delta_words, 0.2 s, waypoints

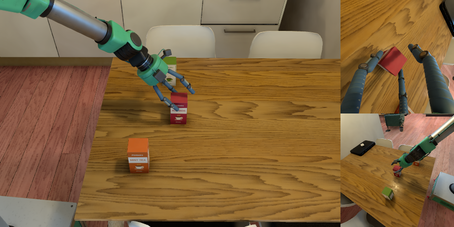R 47 770 857, 63 77 -1, 77 -63 -1, 87. Camera 1640, 0 71 71, 100 -1 0

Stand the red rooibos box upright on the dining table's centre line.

R down 1 open 9
